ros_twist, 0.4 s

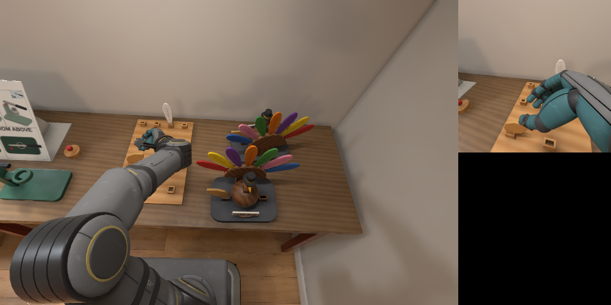R 492 183 191, 0 77 -64, 99 -7 -9, 22, tips 12 22 105, 18 56 106, 4 56 105. Base. Camera 108 -62 770, 53 -5 -85, 1 -100 6

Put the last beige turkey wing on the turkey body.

twist: {linear: {x: 0.028, y: 0.081, z: -0.123}, angular: {x: -0.01, y: -0.13, z: 0.10}}
gripper: {position: 0.021}
thumb: {thumb_x: 0.000, thumb_y: 0.000, thumb_z: 0.000}
index: {index_x: 0.000, index_y: 0.000, index_z: 0.000}
middle: {middle_x: 0.000, middle_y: 0.000, middle_z: 0.000}
cmd_vel: {linear: {x: 0.000, y: 0.000}, angular: {z: 0.000}}
